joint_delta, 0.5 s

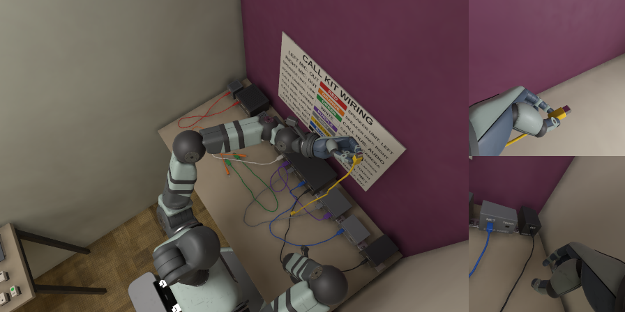R joints 127 3 29 136 57 28 80, 419 -200 140, 16 15 -98, 67 -74 0, 17, tips 12 19 104, 13 60 105, 6 37 63, -8 34 56. L joints 155 12 21 83 -57 19 87, 510 -33 765, -24 -80 55, -96 29 0, 3, tips 13 -27 104, 13 -48 106, 5 -38 52, -9 -36 47. Torso joints 807. Base. Camera 181 -154 1411, 16 39 -91, 84 -54 -9

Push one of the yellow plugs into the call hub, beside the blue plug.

R497500499497499501499499t500500500m500500500r500500500 L582471462668588636425497t504473488i506529484m500500500r500500501 T501 B500500500
